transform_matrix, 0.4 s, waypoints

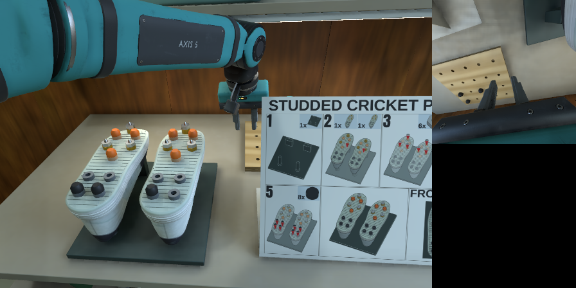R 509 -456 124, 24 -15 -96, 34 94 -6, 31. Base. Camera -83 -265 478, 82 -15 -55, -21 -98 -5
matrix: -0.908 0.342 0.242 0.509 0.314 0.938 -0.146 -0.456 -0.277 -0.057 -0.959 0.124; gripper: 0.031
base: 0.000 0.000 0.000

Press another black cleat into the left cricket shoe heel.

matrix: -0.931 0.323 0.172 0.529 0.310 0.946 -0.096 -0.606 -0.193 -0.036 -0.980 0.070
